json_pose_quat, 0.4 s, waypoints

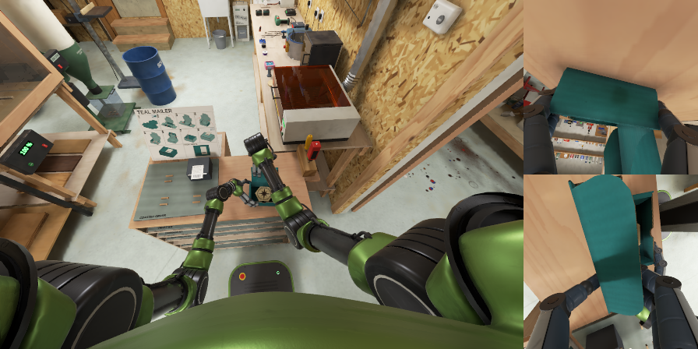R 577 -29 1022, -18 4 -98, -96 22 18, 19, tips 0 -18 143, 12 20 145, -12 17 145. L 513 4 910, 1 -71 -71, 99 8 -7, 120, tips 0 67 146, 12 -68 146, -12 -70 146. Base. Camera 103 -5 1761, 52 -5 -85, -9 -100 0
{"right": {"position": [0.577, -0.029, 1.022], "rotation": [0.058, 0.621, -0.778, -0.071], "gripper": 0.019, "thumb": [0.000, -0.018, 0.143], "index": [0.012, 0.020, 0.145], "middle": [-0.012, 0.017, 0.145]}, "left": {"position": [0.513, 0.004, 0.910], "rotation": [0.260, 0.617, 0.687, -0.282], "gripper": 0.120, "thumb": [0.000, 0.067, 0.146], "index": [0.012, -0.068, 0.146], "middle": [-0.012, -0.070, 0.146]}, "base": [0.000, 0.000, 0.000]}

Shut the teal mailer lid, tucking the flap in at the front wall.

{"right": {"position": [0.574, -0.064, 1.056], "rotation": [0.081, 0.616, -0.780, -0.076], "gripper": 0.042, "thumb": [0.000, -0.029, 0.145], "index": [0.012, 0.025, 0.146], "middle": [-0.012, 0.028, 0.146]}, "left": {"position": [0.513, 0.003, 0.909], "rotation": [0.261, 0.616, 0.688, -0.282], "gripper": 0.105, "thumb": [0.000, 0.044, 0.150], "index": [0.012, -0.051, 0.150], "middle": [-0.012, -0.049, 0.151]}}
